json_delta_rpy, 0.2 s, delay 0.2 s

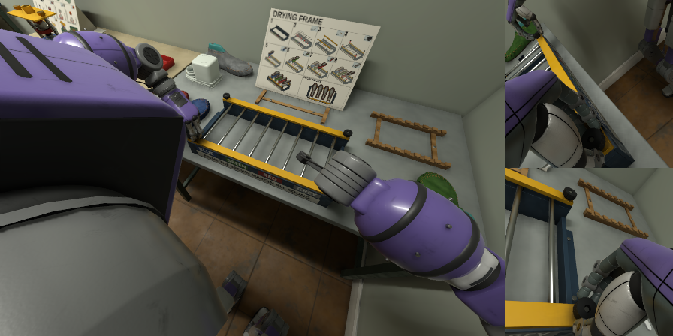R 434 17 90, 0 0 -100, 97 -23 0, 21, tips 15 27 124, 24 64 125, 7 64 126, -10 42 56. L 314 475 91, 0 0 -100, -10 99 0, 21, tips 14 -29 125, 25 -65 126, 6 -65 126, -10 -43 55. Base. Head 40 57. Camera 123 45 541, 41 35 -84, 65 -76 0

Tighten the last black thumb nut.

{"right": {"position": {"x": -0.1, "y": 0.3, "z": -0.3}, "rotation": {"roll": -0.1, "pitch": -0.1, "yaw": 19.8}, "grip": 0.27, "thumb": {"thumb_x": 0.0, "thumb_y": -1.2, "thumb_z": 0.1}, "index": {"index_x": 0.1, "index_y": 1.0, "index_z": 0.0}, "middle": {"middle_x": 0.0, "middle_y": 1.2, "middle_z": 0.2}}, "left": {"position": {"x": 0.1, "y": 0.7, "z": 0.2}, "rotation": {"roll": -0.1, "pitch": -0.2, "yaw": 18.3}, "grip": 0.29, "thumb": {"thumb_x": 0.7, "thumb_y": 1.0, "thumb_z": 0.0}, "index": {"index_x": 0.1, "index_y": -1.3, "index_z": -0.1}, "middle": {"middle_x": 0.0, "middle_y": -2.7, "middle_z": 0.1}}}
